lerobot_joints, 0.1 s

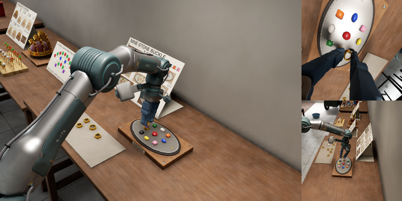R joints -5 53 62 2 78 -83, 677 61 94, -23 1 -97, -97 5 23, 21. Torso joints 158. Base. Camera -77 -452 785, 71 46 -54, 58 -81 7
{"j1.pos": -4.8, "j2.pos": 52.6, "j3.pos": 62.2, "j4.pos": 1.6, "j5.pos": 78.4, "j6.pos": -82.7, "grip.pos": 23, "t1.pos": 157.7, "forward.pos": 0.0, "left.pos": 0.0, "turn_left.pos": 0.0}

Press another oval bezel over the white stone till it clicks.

{"j1.pos": -0.8, "j2.pos": 58.9, "j3.pos": 51.3, "j4.pos": 3.6, "j5.pos": 82.0, "j6.pos": -74.8, "grip.pos": 13, "t1.pos": 157.7, "forward.pos": 0.1, "left.pos": -0.1, "turn_left.pos": 0.0}
